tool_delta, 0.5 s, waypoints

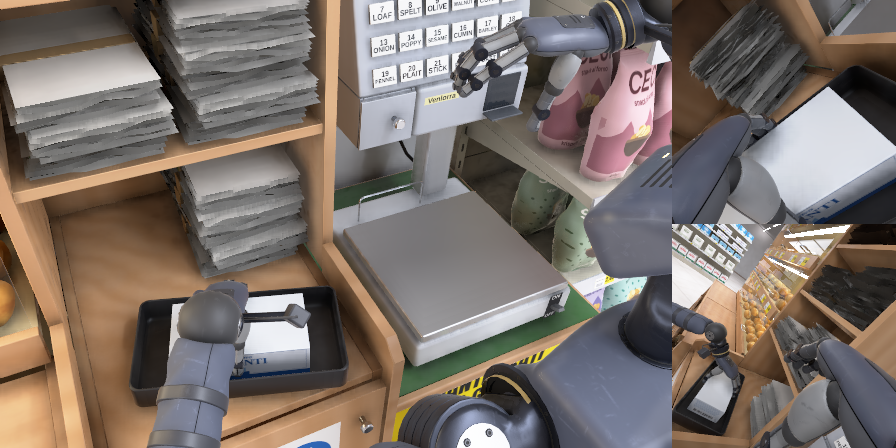R 211 369 659, -49 87 -6, -86 -49 -11, 96, tips 15 -10 124, 21 104 125, 4 104 126, -13 105 122, -28 103 103. L -126 729 590, -1 99 13, 10 13 -99, 96, tips 15 11 122, 21 -112 120, 4 -107 125, -12 -107 121, -28 -106 101. Camera 825, 2 65 76, 100 -3 0

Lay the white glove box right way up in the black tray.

R500501501t500500500i500500500m500500500r500500500l500500500 L500500505500500500500t500502499i500499499m500499499r500498499l500498499
